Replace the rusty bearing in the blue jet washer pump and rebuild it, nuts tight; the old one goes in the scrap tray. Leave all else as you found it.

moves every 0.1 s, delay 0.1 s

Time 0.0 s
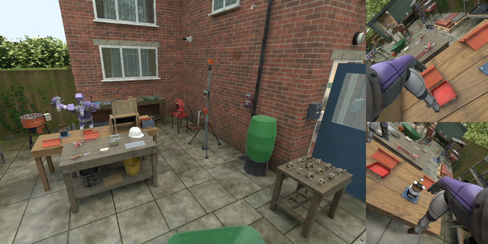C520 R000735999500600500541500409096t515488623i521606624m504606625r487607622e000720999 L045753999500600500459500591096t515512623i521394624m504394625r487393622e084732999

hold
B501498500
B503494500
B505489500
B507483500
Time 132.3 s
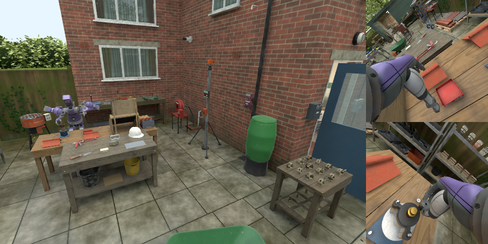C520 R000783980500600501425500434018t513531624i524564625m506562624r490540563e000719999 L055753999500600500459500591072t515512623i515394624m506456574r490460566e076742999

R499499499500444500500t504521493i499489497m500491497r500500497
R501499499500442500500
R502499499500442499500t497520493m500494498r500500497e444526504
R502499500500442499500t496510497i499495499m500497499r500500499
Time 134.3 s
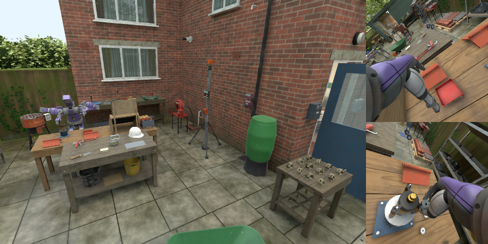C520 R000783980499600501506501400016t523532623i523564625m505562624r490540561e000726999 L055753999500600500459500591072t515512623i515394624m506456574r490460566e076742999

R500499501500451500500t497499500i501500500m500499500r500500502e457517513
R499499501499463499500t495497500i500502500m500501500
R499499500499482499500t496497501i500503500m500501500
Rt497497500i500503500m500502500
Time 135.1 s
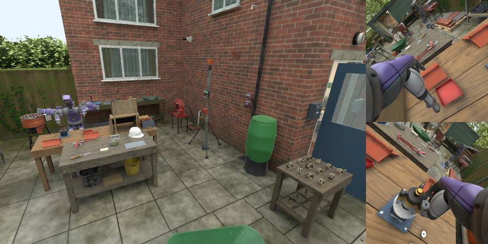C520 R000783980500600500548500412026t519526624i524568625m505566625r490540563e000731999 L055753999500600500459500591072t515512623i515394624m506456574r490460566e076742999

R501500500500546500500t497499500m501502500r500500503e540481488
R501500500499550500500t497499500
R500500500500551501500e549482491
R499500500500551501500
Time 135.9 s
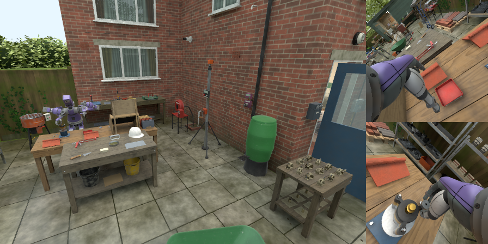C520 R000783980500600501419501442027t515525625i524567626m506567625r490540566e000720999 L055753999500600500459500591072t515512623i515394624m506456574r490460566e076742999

R500500500500550501500t500506500i500495500m500496501e533486508
R500499500500549500500t500499500i500499500m500496500e526492506
R500499499499525500500t501505498i500497499m500499499
R500500499500484500500t503514496i499493498m500496498r500500498e496494503
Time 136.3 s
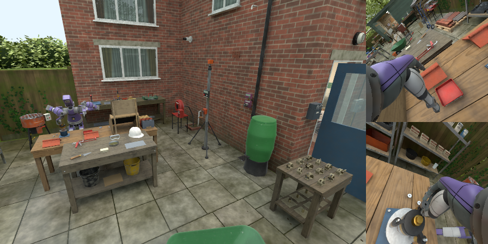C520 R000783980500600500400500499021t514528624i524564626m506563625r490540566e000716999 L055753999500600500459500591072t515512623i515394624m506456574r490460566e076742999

R499500500500458500500t503523493i498490497m500493497r500500497
R499500501500450500500t503523492i498489496m500491496
R500500499500449500500t500520494i499490497m500494498r500500497
R500500499500448500500t498521493i499487496m500494498r500500497e461505498
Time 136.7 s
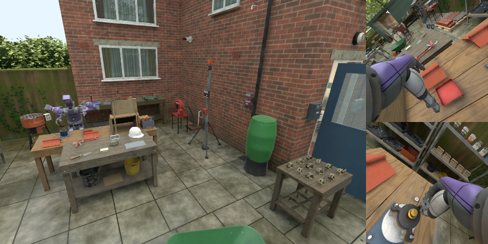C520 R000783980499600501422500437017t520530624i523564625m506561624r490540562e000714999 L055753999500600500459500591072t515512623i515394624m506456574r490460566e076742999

R500499499500449499500t496521493m500495498e455514496
R501500499500448499500t493520493r500500497e450524495
R501500500500450499500t489519493e449531497
R499500501500450500500t488518493i498490497m501492497r500501497e448535501
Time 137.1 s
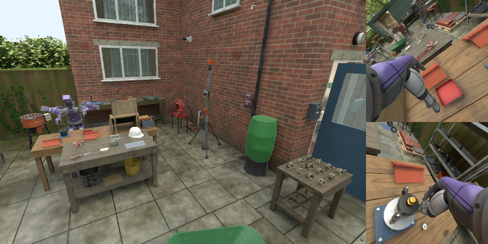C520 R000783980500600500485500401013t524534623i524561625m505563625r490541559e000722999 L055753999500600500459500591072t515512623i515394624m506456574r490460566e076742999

R498500501500449500500t487516493m500490495
R497499501500450500500
R496496500500462500500t485515494m500489495r500501499
R496489500500482500500
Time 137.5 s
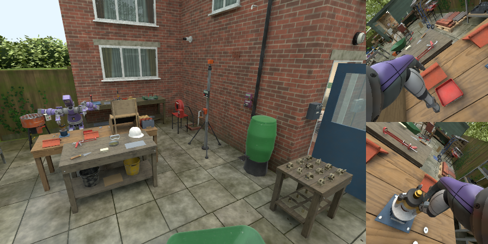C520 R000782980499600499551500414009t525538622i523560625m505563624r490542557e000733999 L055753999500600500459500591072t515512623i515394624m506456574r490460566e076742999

R496488499t493513495m501491496r499501499
R497493498501500499500t499517494i500497499
Rt506513495m499489496
Rt504509497i500502500m499490496r500501500
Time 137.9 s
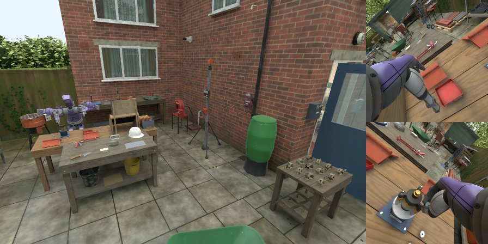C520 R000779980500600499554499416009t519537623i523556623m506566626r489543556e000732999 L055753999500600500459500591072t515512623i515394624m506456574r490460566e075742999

R500500501i499500500
Rt500509497i499497499m500489496
Ri499496499
hold
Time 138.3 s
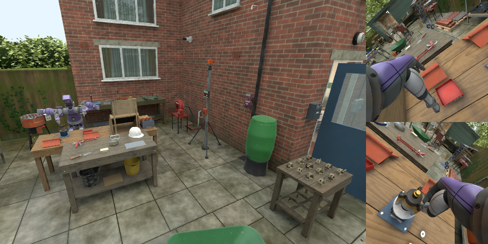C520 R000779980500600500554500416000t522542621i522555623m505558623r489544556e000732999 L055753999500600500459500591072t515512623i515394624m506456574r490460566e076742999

Rt495506499i500498500
Rt496507498i500496499m500498500
Rt495490503i501505502m501506503r501497510
Rt497499501i501500500m501501502r501497509
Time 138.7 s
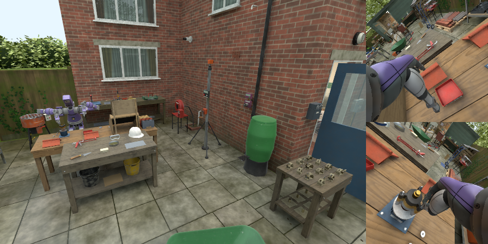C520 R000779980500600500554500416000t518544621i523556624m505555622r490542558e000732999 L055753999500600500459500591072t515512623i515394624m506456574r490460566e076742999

Rt497491503i501504501m501505503r500498508
Rt499503500i500499500m500499500r500500502
Rt499494502i500503501m500502501
Rt500490501i500507501m500507501r500500501
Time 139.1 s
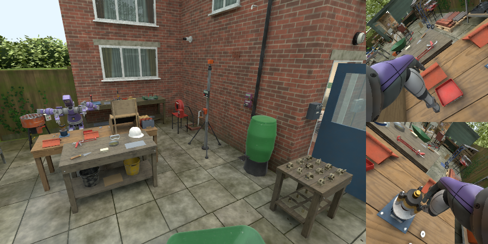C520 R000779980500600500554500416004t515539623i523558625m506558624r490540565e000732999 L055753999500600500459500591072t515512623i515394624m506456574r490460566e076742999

Rt500484501i500512501m500512501
Ri500510500
hold
hold
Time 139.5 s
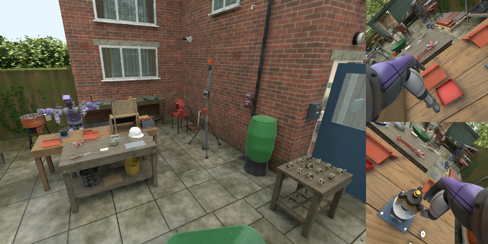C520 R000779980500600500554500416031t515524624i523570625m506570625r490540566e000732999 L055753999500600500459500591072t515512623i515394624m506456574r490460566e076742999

hold
R500500500500514501500e510491497
R500500500500535501500
R501499501500548500500e541480488
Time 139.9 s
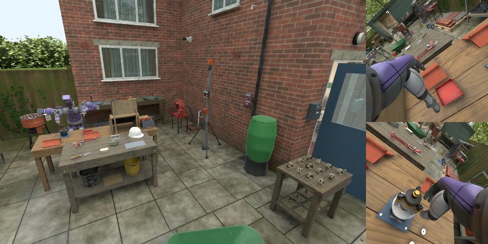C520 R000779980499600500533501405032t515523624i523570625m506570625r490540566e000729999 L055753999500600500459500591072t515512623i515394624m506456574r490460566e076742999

R501499500500552500500
R500500500500553500500e551482491
R500501500500553501500
R501500500500553501500e548487497
